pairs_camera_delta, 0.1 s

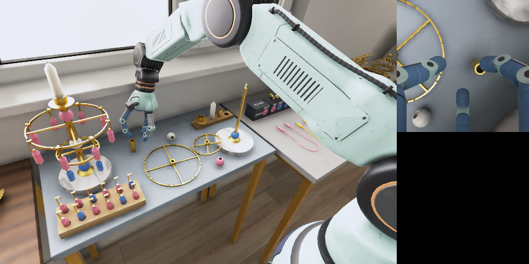R -199 6 756, -20 92 33, -74 -36 57, 46, tips 0 -31 147, 27 16 146, -27 15 147. Base. Camera 574, 7 -78 -62

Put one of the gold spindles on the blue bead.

position x=-12 y=+2 z=+1 rotation rx=+9.6 ry=-12.4 rz=-12.2 grip=+1 thumb thumb_x=+0 thumb_y=+0 thumb_z=+0 index index_x=+0 index_y=+0 index_z=+0 middle middle_x=+0 middle_y=+0 middle_z=+0
